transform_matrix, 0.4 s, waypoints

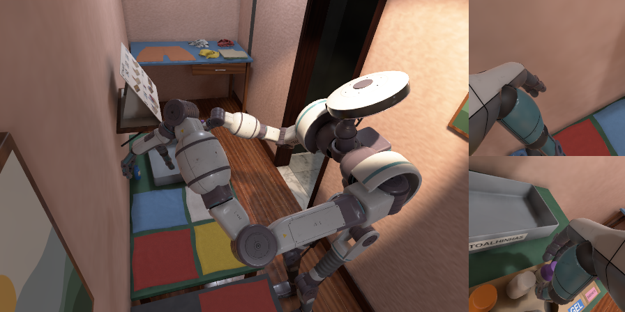R 498 -715 75, 0 0 -100, 69 -73 0, 45, tips 21 25 153, 30 91 155, 6 91 155. L 784 -102 446, 0 0 -100, -100 0 0, 119, tips 22 14 152, 30 -130 154, 6 -130 154. Base. Camera 758 682 1110, -26 -74 -62, -96 28 7
right matrix: 0.728 0.686 -0.001 0.498 0.686 -0.728 -0.001 -0.715 -0.001 0.000 -1.000 0.075; gripper: 0.045; thumb: 0.021 0.025 0.153; index: 0.030 0.091 0.155; middle: 0.006 0.091 0.155
left matrix: -0.001 -1.000 -0.004 0.784 -1.000 0.001 -0.005 -0.102 0.005 0.004 -1.000 0.446; gripper: 0.119; thumb: 0.022 0.014 0.152; index: 0.030 -0.130 0.154; middle: 0.006 -0.130 0.154
base: 0.000 0.000 0.000

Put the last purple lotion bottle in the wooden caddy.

right matrix: 0.727 0.686 -0.001 0.495 0.686 -0.727 -0.001 -0.728 -0.002 0.001 -1.000 0.136; thumb: 0.021 0.026 0.154
left matrix: -0.001 -1.000 -0.003 0.784 -1.000 0.001 -0.005 -0.102 0.005 0.003 -1.000 0.446
